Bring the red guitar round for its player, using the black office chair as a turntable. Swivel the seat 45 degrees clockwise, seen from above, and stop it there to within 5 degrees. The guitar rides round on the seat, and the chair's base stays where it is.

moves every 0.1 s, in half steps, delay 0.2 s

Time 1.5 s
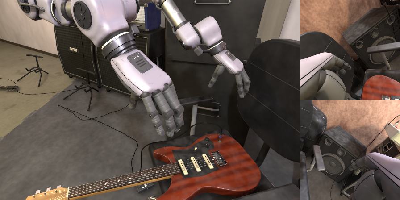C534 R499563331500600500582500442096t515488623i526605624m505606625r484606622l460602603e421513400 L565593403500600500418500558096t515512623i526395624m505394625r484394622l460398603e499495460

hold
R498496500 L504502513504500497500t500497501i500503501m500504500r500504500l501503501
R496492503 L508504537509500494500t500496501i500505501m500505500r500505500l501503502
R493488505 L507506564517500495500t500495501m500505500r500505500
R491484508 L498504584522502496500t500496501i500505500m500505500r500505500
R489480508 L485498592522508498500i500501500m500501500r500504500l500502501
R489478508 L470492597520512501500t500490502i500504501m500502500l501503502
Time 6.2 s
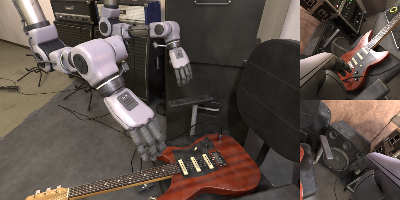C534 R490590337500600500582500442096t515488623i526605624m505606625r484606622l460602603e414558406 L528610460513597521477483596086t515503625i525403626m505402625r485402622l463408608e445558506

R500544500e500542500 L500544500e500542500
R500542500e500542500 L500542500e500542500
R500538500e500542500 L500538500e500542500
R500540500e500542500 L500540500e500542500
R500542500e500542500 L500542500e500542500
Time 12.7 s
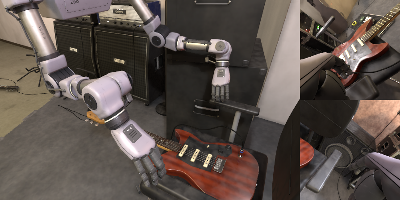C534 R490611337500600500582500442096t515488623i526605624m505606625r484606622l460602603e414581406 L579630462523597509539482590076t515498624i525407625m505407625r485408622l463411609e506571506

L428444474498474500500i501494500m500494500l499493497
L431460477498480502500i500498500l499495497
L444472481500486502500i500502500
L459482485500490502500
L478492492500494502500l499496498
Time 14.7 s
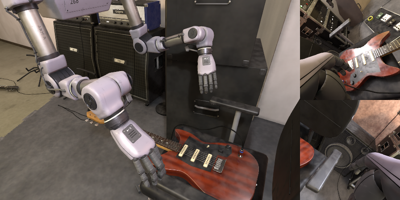C534 R490611337500600500582500442096t515488623i526605624m505606625r484606622l460602603e414581406 L559615455520597514517482597095t515508624i525399625m505398625r484398622l462404606e487579507

hold
hold
hold
hold
hold
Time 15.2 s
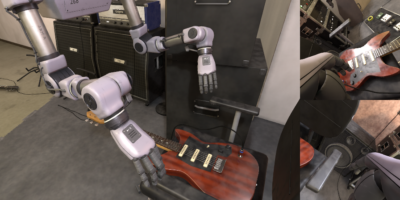C534 R490611337500600500582500442096t515488623i526605624m505606625r484606622l460602603e414581406 L559615455520597514517482597095t515508624i525399625m505398625r484398622l462404606e487579507

done
